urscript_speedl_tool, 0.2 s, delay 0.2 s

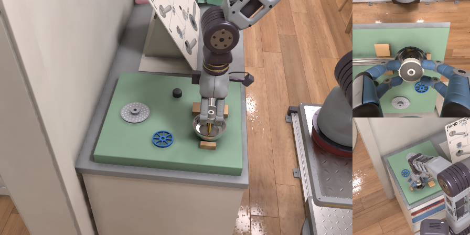R 99 679 684, 1 100 0, -10 0 -100, 36, tips 19 -26 130, 18 26 130, -18 26 130, -18 -26 131. Camera 785, 1 71 70, 100 -2 0

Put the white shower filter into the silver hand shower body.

speedl(in_tool([0.000, 0.000, 0.027, 0.00, 0.00, 0.00]), a=5)
rq_move(211)
set_thumb([0.000, 0.000, 0.000])
set_index([0.000, 0.000, 0.000])
set_middle([0.000, 0.000, 0.000])
set_ring([0.000, 0.000, 0.000])
